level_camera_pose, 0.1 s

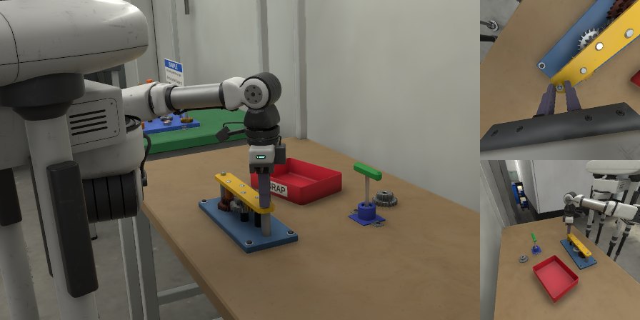R 30 421 1076, 0 100 0, 12 0 99, 19. Base. Camera 1340, -2 30 95, 100 5 0
R508605519500600500512500599019 B500500500

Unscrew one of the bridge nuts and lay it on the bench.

R508605519500600500556500583019
